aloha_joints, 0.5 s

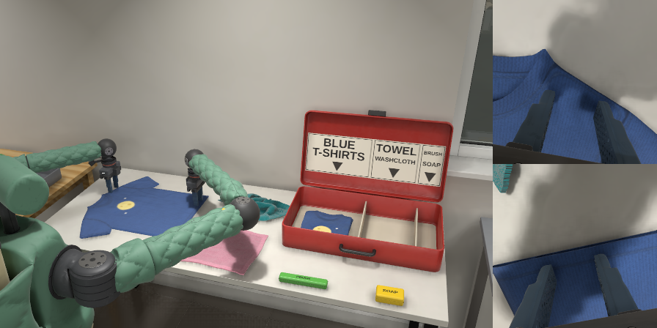R joints 89 36 -89 84 89 -90 -43, 905 -179 26, 0 0 -100, -100 -1 0, 40. L joints 89 41 -89 84 89 -90 -47, 902 262 25, 0 0 -100, 100 1 0, 40. Torso joints 459. Base. Camera -817 -1023 1146, 84 30 -44, 32 -95 -3
[1.559, 0.724, -1.561, 1.471, 1.555, -1.568, -0.817, 0.36, 1.556, 0.620, -1.557, 1.458, 1.552, -1.566, -0.742, 0.36, 0.459, 0.000, 0.000, 0.000]

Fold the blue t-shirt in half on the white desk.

[1.553, 0.723, -1.562, 1.471, 1.551, -1.563, -0.817, 0.36, 1.550, 0.620, -1.558, 1.458, 1.547, -1.561, -0.743, 0.36, 0.459, 0.000, 0.000, 0.000]
